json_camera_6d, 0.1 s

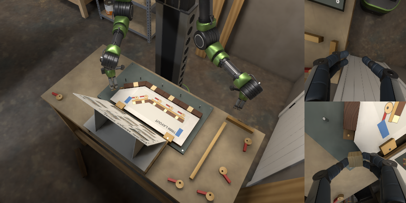R -237 -99 1235, -1 67 74, 40 68 -61, 28, tips 0 -22 144, 12 23 146, -12 23 146. L 491 10 1182, 0 53 85, 44 -76 47, 32, tips 0 25 145, 12 -24 147, -12 -24 147. Base. Camera 1094, -1 -53 -85
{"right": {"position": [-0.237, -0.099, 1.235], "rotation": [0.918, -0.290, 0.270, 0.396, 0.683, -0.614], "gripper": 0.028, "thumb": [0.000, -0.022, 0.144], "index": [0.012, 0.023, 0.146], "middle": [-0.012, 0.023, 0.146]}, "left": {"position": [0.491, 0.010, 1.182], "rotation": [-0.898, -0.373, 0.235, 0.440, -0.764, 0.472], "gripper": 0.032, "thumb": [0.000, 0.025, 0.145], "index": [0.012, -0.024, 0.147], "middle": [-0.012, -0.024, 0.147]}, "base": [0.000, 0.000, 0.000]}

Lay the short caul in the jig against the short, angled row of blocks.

{"right": {"position": [-0.237, -0.098, 1.234], "rotation": [0.918, -0.289, 0.270, 0.396, 0.683, -0.614], "gripper": 0.013, "thumb": [0.000, 0.004, 0.134], "index": [0.012, -0.001, 0.137], "middle": [-0.012, -0.001, 0.137]}, "left": {"position": [0.491, 0.012, 1.182], "rotation": [-0.898, -0.373, 0.235, 0.441, -0.764, 0.471], "gripper": 0.032, "thumb": [0.000, 0.025, 0.145], "index": [0.012, -0.025, 0.147], "middle": [-0.012, -0.025, 0.147]}, "base": [-0.018, 0.047, -0.079]}
